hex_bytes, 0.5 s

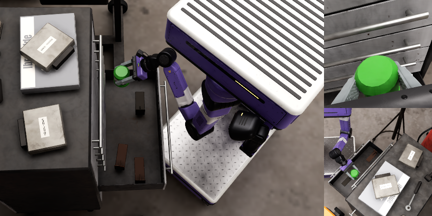R -68 1675 911, -81 58 -6, -8 0 100, 67. Camera 2424, 7 91 41, 100 -8 0

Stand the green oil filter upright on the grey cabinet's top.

CB67054A1A727F86567C7
